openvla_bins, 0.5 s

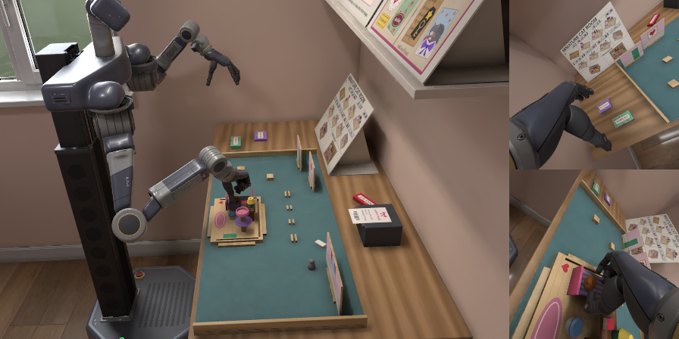R -57 98 1551, 25 87 43, 26 -49 83, 23, tips 16 20 106, 16 73 107, 7 44 74, -10 40 66, -21 39 59. L -130 -354 1870, 4 87 49, -100 5 0, 96, tips 15 12 123, 21 -106 124, 4 -106 125, -13 -107 122, -28 -104 102. Base. Camera 1697, -4 -87 -49

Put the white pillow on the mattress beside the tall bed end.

127 102 114 128 128 128 63 128 128 128 128 128 128 128 128 128 128 128 128 128 128 128 128 128 128 128 128 128 255 128 128 128 128 128 128 128 128 128 128 128 128 128 128 128 128 128 128
